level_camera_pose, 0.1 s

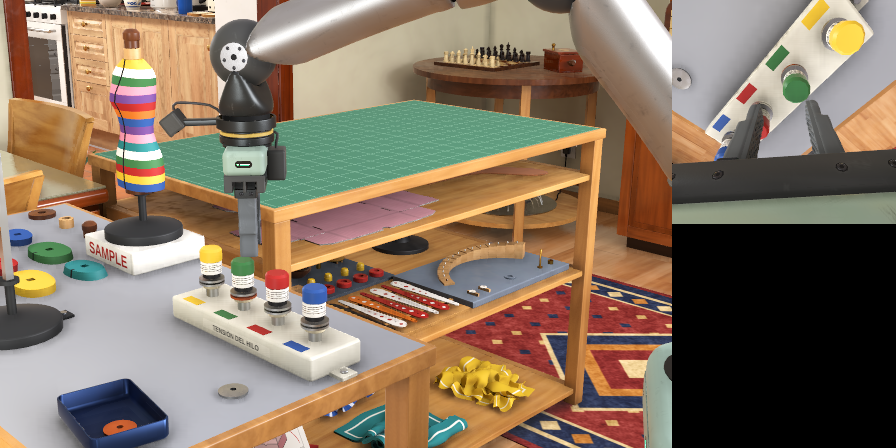R -104 341 1076, 1 100 0, -1 0 100, 40. Base. Camera 465, 0 29 96, 100 0 0
R474585519501600500499500600040 B500500500

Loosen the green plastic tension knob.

R471589522500600500503500600040
